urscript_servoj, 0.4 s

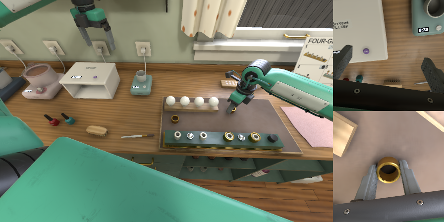R joints 83 37 -87 100 -96 90 4, 591 -155 890, 0 0 -100, 86 -52 0, 35. L joints 128 66 -112 93 106 -102 26, 555 468 1119, 0 0 -100, 0 -100 0, 110. Torso joints 581. Base. Camera 126 25 1365, 58 20 -79, 32 -95 0
servoj([1.4496, 0.6473, -1.5141, 1.7430, -1.6758, 1.5691, 0.0648]) # right
rq_move(175) # right
servoj([2.2269, 1.1474, -1.9473, 1.6189, 1.8416, -1.7843, 0.4508]) # left
rq_move(0) # left
set_torso([0.581])
set_base([0.000, 0.000, 0.0000])

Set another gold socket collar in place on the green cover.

servoj([1.4692, 0.6480, -1.5021, 1.7481, -1.6562, 1.5915, 0.0682]) # right
rq_move(198) # right
servoj([2.2229, 1.1509, -1.9492, 1.6241, 1.8387, -1.7782, 0.4518]) # left
set_torso([0.585])
